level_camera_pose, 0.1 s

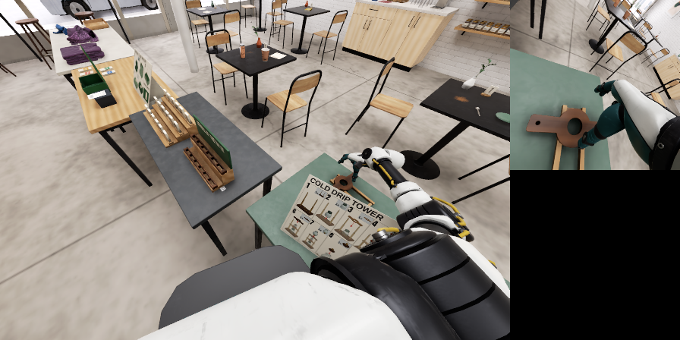R 462 680 520, -1 100 1, -22 -1 97, 96, tips 15 -12 123, 24 106 124, 6 106 125, -10 40 66, -21 39 59. Base. Camera 781, 0 79 61, 100 0 0
R616670380499600501478499597096t500500500i500500500m500500500r500500500l500500500 B500500500

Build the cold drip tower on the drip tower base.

R617676375499600501471499596096
